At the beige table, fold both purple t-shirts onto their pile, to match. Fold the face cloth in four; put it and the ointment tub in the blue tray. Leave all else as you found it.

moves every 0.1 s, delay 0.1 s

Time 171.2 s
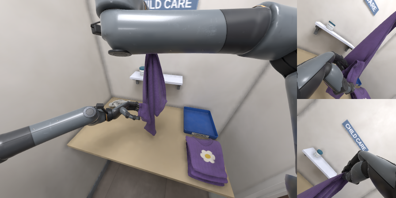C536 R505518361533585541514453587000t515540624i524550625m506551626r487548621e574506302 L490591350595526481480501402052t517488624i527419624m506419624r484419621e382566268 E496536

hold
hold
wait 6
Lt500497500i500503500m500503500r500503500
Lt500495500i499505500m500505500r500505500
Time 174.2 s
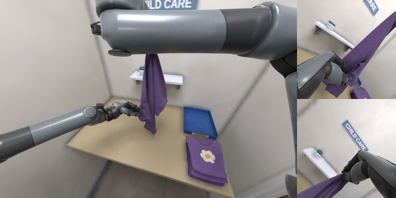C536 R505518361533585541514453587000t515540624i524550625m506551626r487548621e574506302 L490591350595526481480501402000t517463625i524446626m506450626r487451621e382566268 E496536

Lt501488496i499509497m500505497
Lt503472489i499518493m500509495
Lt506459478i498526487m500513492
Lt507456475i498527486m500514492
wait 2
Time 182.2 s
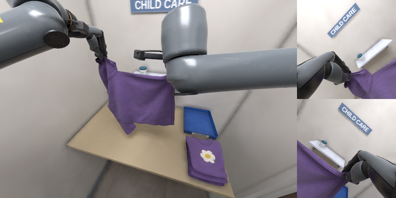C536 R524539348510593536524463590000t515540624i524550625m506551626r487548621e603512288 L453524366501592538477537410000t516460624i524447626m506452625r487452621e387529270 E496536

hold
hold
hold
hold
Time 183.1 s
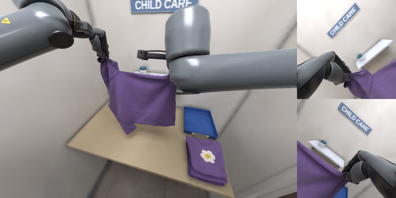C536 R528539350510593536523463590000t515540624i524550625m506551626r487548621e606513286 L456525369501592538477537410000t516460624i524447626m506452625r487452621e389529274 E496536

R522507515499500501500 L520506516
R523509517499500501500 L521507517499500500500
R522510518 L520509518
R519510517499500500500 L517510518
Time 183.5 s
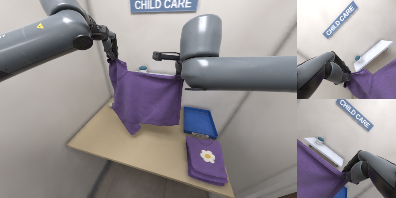C536 R537543357509594534523465591000t515540624i524550625m506551626r487548621e611518282 L464528376501593536477535409000t516460624i524447626m506452625r487452621e394530283 E496536

R515511517 L514511518499500500500
R512512518 L511512518
R509514519499500501500 L508513519e511502512
R507516519 L506516519499500501500
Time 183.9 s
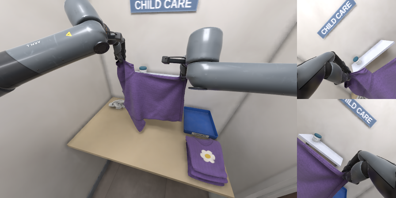C536 R542547364509594533523466591000t515540624i524550625m506551626r487548621e613520282 L469533383501594535477534409000t516460624i524447626m506452625r487452621e399531288 E496536

R506518519499500500500 L505517518
R505520519499500500500 L505520518
R504521519e498504506 L505522519499500500500
R504522518499500501500 L504523519
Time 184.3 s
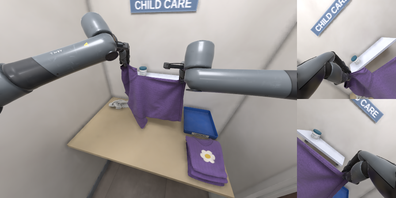C536 R544556372508595531523468592000t515541624i524550625m506551626r487548621e612523284 L471541391500594534476533408000t516460624i524447626m506452625r487452621e403534293 E496536

R504522518 L505522518499500500500
R505522518499500500500 L505522518
R506522520499500500500 L505522520499500500500
R506521521499500501500 L505522521
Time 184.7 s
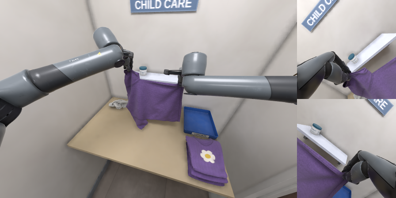C536 R546565380508595529523469592000t515541624i524550625m506551626r487548621e611525288 L473551399500595532476531408000t516460624i524447626m506452625r487452621e407538297 E496536

R506522522498500501500 L506522522499500501500e516505511
R505523523 L507522522498500501500
R505522521499500501500 L506521520
R505521517499500501500 L505522517499500500500
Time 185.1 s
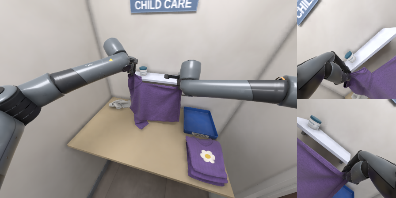C536 R549577391507596527524473593000t515541624i524550625m506551626r487548621e608530294 L476562410499596529476528407000t516460624i524447626m506452625r487452621e416542303 E496536

R503519510499500501500 L502520511
R501518504 L501518504500500500500
R499518495 L499517495
R497517488501500499500e502501498 L497516486501500500500
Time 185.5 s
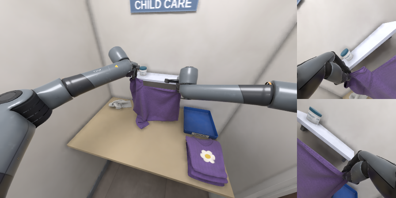C536 R550585393506597525524474594000t515541624i524550625m506551626r487548621e608533296 L477570412499596528476527407000t516460624i524447626m506452625r487452621e417546304 E496536

R495516481502500499500e504502496 L494516479502500500500
R493514477e507504494 L492515475502500499500
R494515475502500500500e507505494 L492515472
R494516475 L492515471501500499500
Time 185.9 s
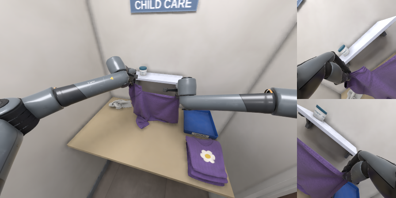C536 R547592384507596528523471593000t515541624i524550625m506551626r487548621e610534294 L474577402499595531477529407000t516460624i524447626m506452625r487452621e407550299 E496536

R494517475501500500500 L493516472501500500500e476504483
R494516477501500499500 L493517474501500500500
R494517480501500499500 L494518476501500500500
R495517482501500500500 L494518478501500499500
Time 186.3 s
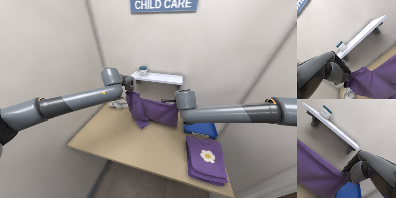C536 R545598376508595530523469592000t515541624i524550625m506551626r487548621e612536292 L471583392499595533477532408000t516460624i524447626m506452625r487452621e400551293 E496536

R495518482501500500500 L494518479501500499500
R495517482501500500500 L494519479
R495517483501500500500e498505503 L495519479501500500500
R496518483502500499500 L495519480501500500500
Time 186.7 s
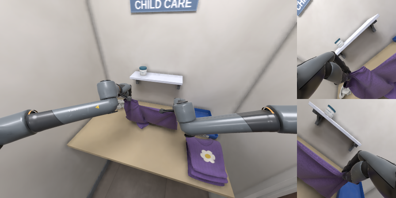C536 R543605368508594532523467592000t515541624i524550625m506551626r487548621e612540293 L469591383500594534477534409000t516460624i524447626m506452625r487452621e393556287 E496536

R496518484 L494520480501500500500
R496518484501500500500 L494520480501500500500
R496518484501500500500 L494520481501500499500
R496518484501500500500 L495520481501500499500
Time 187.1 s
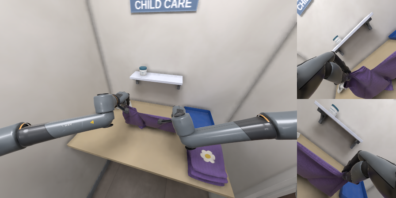C536 R541614360508593534523465591000t515540624i524550625m506551626r487548621e612545294 L467601373501593537477536409000t516460624i524447626m506452625r487452621e388561279 E496536

R496516486501500500500 L495519483501500500500
R497514489 L497516485501500500500e494503490
R498511492501500499500 L497513489e496501493
R499508494 L498508493e497504494
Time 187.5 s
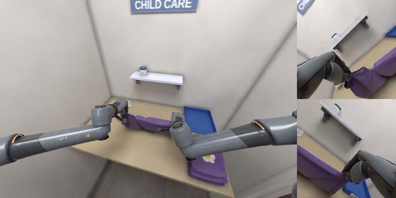C536 R540620355509593536522463590000t515540624i524550625m506551626r487548621e611549296 L465608367501592538478537410000t516460624i524447626m506452625r487452621e385563274 E496536

R499504497 L499505496e499504497
Le499500499
hold
hold
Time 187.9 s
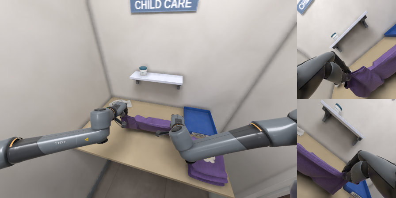C536 R539621354509593536522463590000t515540624i524550625m506551626r487548621e611550296 L465609366501592538477537410000t516460624i524447626m506452625r487452621e385564273 E496536

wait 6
R500502498 L500502498501500500500
R499504496 L499505496
R498507493 L498508492
R498509491501501500500e497503505 L497511490
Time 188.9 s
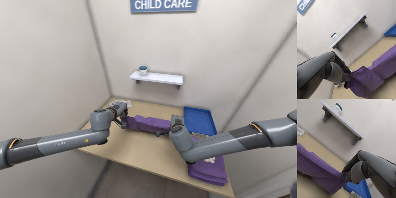C536 R539622353509593536522463590000t515540624i524550625m506551626r487548621e610551296 L464610365501592539477538410000t516460624i524447626m506452625r487452621e384565272 E496536

R498511489e497506505 L497513488
R497512488501500500500e497510504 L496515487501500500500
R497513488e497511503 L496516486
R497512488501500500500e496510504 L497516486e499504494
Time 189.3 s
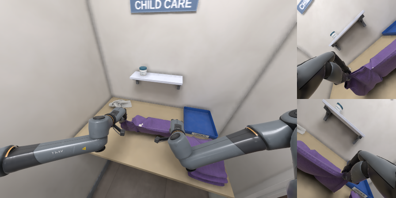C536 R538627349510592537523462590000t515540624i524550625m506551626r487548621e609554298 L463616359501592540478539411000t516460624i524447626m506452625r487452621e383568268 E496536

R497513488 L497516486501501499500e496506488
R497513489 L496515486
R497512489501500500500 L496516486
R498513488 L496516486
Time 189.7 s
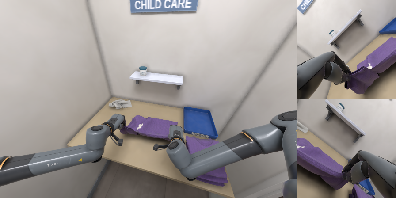C536 R537633344510592538523461589000t515540624i524550625m506551626r487548621e607559300 L462623353502591541477540411000t516460624i524447626m506452625r487452621e381571263 E496536

R497512489 L496516486501500500500
R497512489501501500500 L497516486
R497512489 L497516487
R498512490 L496516487
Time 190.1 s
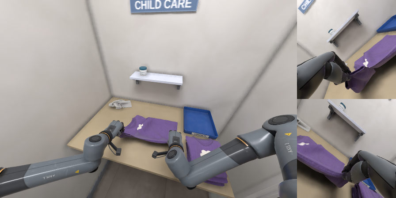C536 R536638339510591539523459588000t515540624i524550625m506551626r487548621e605564301 L460630347502591542477541412000t516460624i524447626m506452625r487452621e380573258 E496536

R498512490 L496517487501500500500
R498512490501500500500 L497517487e499504493
R497511490 L497517487e499504493
R497512490 L496517487e499505491
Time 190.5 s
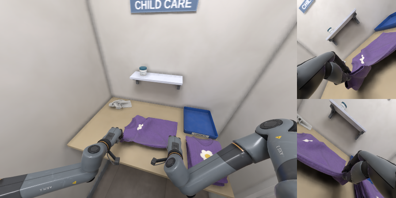C536 R535643335510591540523459588000t515540624i524550625m506551626r487548621e603569301 L459637342502590543477542412000t516460624i524447626m506452625r487452621e380576254 E496536

R497511490 L496517487e499505490
R498511490 L497516487e499505491
R498511490501500500500 L497516487501500500500e499505491
R498511491 L496516486
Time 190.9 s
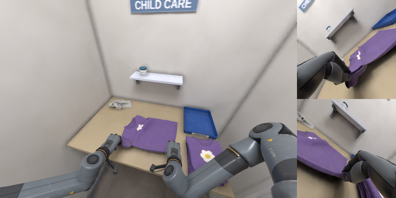C536 R534648330510591540523458588000t515540624i524550625m506551626r487548621e601574301 L457644336502590543477542412000t516460624i524447626m506452625r487452621e380578250 E496536

R497510491 L496515485
R497510490e494508502 L496514485
R497508491 L496512487
R498507493 L496510488
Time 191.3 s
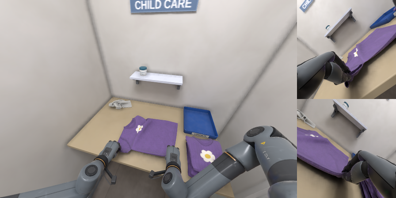C536 R533653326510591541523458588000t515540624i524550625m506551626r487548621e598578302 L456651330502590543477543412000t516460624i524447626m506452625r487452621e379580246 E496536

R499506494 L497508491
R499504496e501508496 L498506493
Re503506495
hold
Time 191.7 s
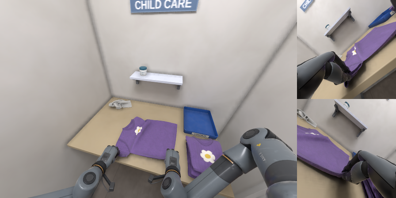C536 R532654324510591541523458588000t515540624i524550625m506551626r487548621e598580301 L455654326502590543477543412000t516460624i524447626m506452625r487452621e379580244 E496536

hold
hold
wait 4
E500508
E500530
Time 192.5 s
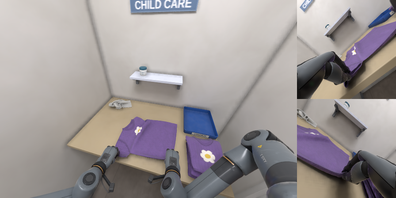C536 R532654324510591541523458588000t515540624i524550625m506551626r487548621e599580300 L455654326502590543477542412000t516460624i524447626m506452625r487452621e379580244 E496536

E500556
E500572
E500565
hold
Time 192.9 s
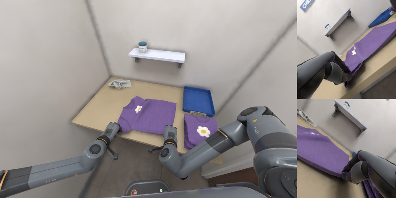C551 R532651327510591541523458588000t515540624i524550625m506551626r487548621e599577303 L454650329502590543477542412000t516460624i524447626m506452625r487452621e379576247 E496551

hold
hold
hold
hold
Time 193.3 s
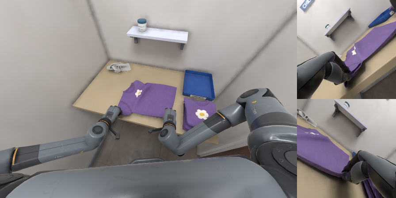C554 R532650328510591541523458588000t515540624i524550625m506551626r487548621e599576304 L454649330502590543477542412000t516460624i524447626m506452625r487452621e379575248 E496555

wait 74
R500499499t508540477i498476487m500485491 L500499499t507459476i498527486m500513492
R500499498499500500500t505526487i499487494m500495495r499508501 L500499498499500500500t504472486i499516493m500503496r499493501
R500499498t502498498i501510500m500513499r498521502 L500499498t501502498i501493500m500489499r499484501
R500498498499500500500t501477500i503527501m500524499r497530501 L499498498499500500500t500524500i502479500m500472500r498475500
R499498498t502472501i502525500r498521499 Lt501528500i502475498m500473500
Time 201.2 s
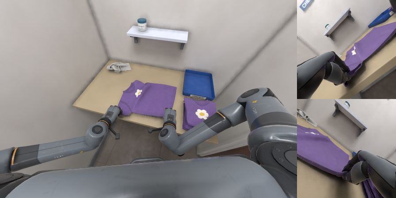C554 R532649327510591540523459588000t515540622i524555625m506558625r486562623e599575304 L455648329502591542477542412000t516460623i524443626m506445624r486441622e379574248 E496555

R499498498499500500500t501477501i502520499m500516499 L500499499499500500500r499490499
Rt500491500i501507499r500503499 L500499498t500508500i501492499m500494500r499492499
R500499499499500500500m500503500 L500498498499500500500t500501500i500499500
R500499498t500501500 L500498498
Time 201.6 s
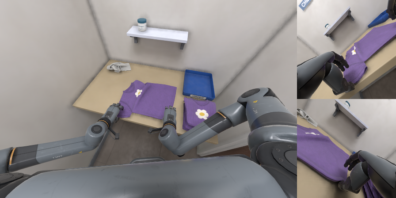C554 R532649327510592539523460589048t517514624i526579625m506578624r485578621e599575304 L454648329502591541477540411048t517486624i526421624m506421624r485424621e379573248 E496555

R500498498499500500500t500501500 L500499499499500500500r500499500
hold
hold
hold
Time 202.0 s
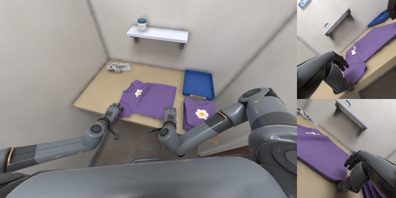C554 R532648326510592538523461589047t517515624i526579625m506578625r485578621e599575304 L454647328502592540477539411047t517485624i526422624m506421625r485421621e378573248 E496555

R499497497499500501500 L499496496499500500500
R498493494497500501500 L498493493497500500500
R497489491495500501500 L497490490496501500500
R497487491493500502500e505489501 L497487490495501500500
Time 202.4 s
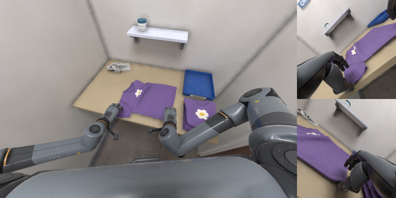C555 R531647325509593536523463590047t517515624i526579625m506578625r485578621e600574303 L454646327502592538477538410047t517485624i526422624m506421625r485421621e378571247 E496555

R498485494492500502500 L497484494494502500500
R499484498492499502500 L499483500493503500500
R501484503493499502500 L500482507493503500500
R502485507494500502500 L501482513494504501500
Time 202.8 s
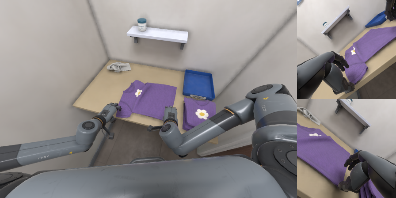C554 R530640322506597524524475594047t517515624i526579625m506578625r485578621e605567303 L453639324503596529474528408047t517485624i526422624m506422625r485421621e376560247 E496555

R502485510495500502500 L502482519495505501500
R503486512495500501500e514499485 L503483523495505500500
R504488513495500501500e519515474 L503485525494505500500
R505491513495500501500e516518474 L503488526494505501500
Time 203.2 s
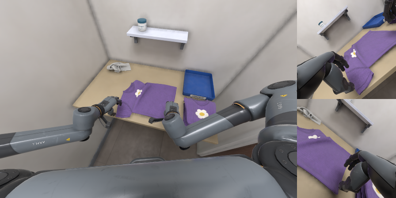C554 R531634326504599516524483596047t517515624i526579625m506578625r485578621e611566296 L454632333505598520467521408047t517485624i526422624m506422625r485421621e376554253 E496555

R504494513496500501500e509507486 L504492525495504501500
R503496512496500501500 L503496524495504500500
R502498512497500501500 L503498523496504501500
R502499512498500501500 L502500522497503502500
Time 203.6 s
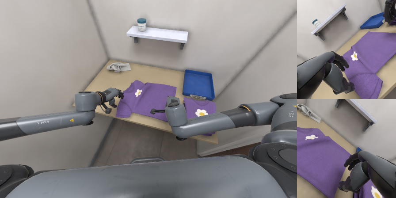C554 R532631331503600509524490596047t517515624i526579625m506578625r485578621e613567293 L455629343505599512461513409047t517485624i526422624m506422625r485421621e378553262 E496555

R502501511498500501500 L503501522497502502500
R502502510498500501500 L504503522497503501500e508499521
R503503510497500501500 L504504523498503501500e510499523
R502504511497500501500 L503506523498503502500
